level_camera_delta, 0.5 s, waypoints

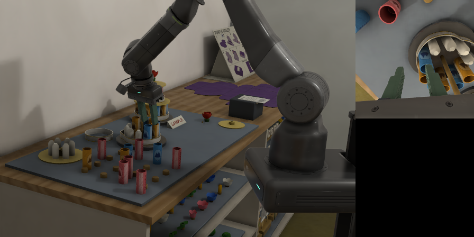R -66 480 1625, 17 96 21, -78 0 63, 35. Base. Camera 595, 1 28 96, 100 -5 0

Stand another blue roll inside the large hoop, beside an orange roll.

R529510396495433502500 B500500500
